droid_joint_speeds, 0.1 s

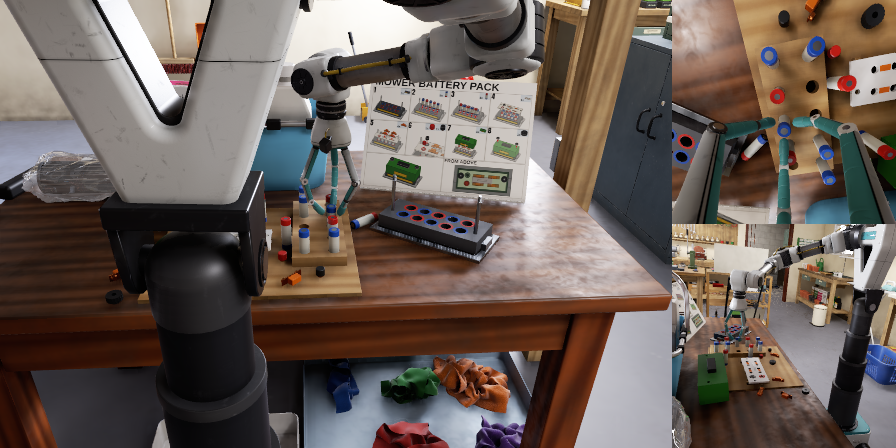R joints 67 30 -93 88 70 -75 7, 591 -116 76, 0 0 -100, 58 81 0, 31, tips 0 -22 200, 19 11 199, -19 11 199. Torso joints 480. Base. Camera -447 -154 596, 88 2 -47, 3 -100 0

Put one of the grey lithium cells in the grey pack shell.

[0.00, -0.01, 0.01, -0.02, 0.02, -0.01, -0.01, 0.82, 0.000, 0.000, 0.000, 0.000, 0.000, 0.000, 0.000, 0.000, 0.000, 0.000, 0.000, 0.000, 0.00]
